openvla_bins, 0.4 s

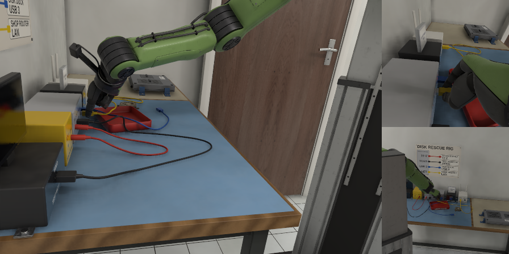R -272 -40 733, -56 77 31, 0 -37 93, 0, tips 9 42 121, 15 63 125, 6 46 62, -11 44 56. Base. Camera 268, 10 -94 -33

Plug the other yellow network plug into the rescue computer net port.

130 126 126 128 129 129 0 129 128 129 129 127 127 128 128 128 128 128 128 128 128 128
